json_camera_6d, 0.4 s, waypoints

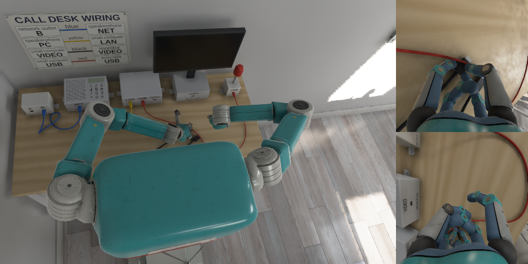R 92 -45 1278, 1 10 100, -42 90 -8, 0, tips 0 13 106, 22 0 123, 0 -16 78, -22 0 123. L -52 -1 1321, 30 -3 95, 61 -76 -22, 0, tips 0 17 123, 23 0 128, 0 17 79, -6 0 122. Base. Camera 1196, 15 -44 -89
{"right": {"position": [0.092, -0.045, 1.278], "rotation": [0.907, 0.418, -0.052, -0.421, 0.903, -0.082], "gripper": 0.000, "thumb": [0.000, 0.013, 0.106], "index": [0.022, 0.000, 0.123], "middle": [0.000, -0.016, 0.078], "ring": [-0.022, 0.000, 0.123]}, "left": {"position": [-0.052, -0.001, 1.321], "rotation": [-0.736, -0.644, 0.209, 0.608, -0.764, -0.217], "gripper": 0.000, "thumb": [0.000, 0.017, 0.123], "index": [0.023, 0.000, 0.128], "middle": [0.000, 0.017, 0.079], "ring": [-0.006, 0.000, 0.122]}, "base": [0.000, 0.000, 0.000]}

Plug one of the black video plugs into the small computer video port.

{"right": {"position": [0.092, -0.045, 1.278], "rotation": [0.907, 0.418, -0.052, -0.421, 0.903, -0.082], "gripper": 0.000, "thumb": [0.000, 0.016, 0.102], "index": [0.022, 0.000, 0.123], "middle": [0.000, -0.017, 0.079], "ring": [-0.022, 0.000, 0.123]}, "left": {"position": [-0.072, 0.010, 1.303], "rotation": [-0.736, -0.643, 0.212, 0.607, -0.765, -0.215], "gripper": 0.000, "thumb": [0.000, 0.017, 0.123], "index": [0.006, 0.000, 0.125], "middle": [0.000, 0.017, 0.079], "ring": [0.008, 0.000, 0.114]}, "base": [0.000, 0.000, 0.000]}
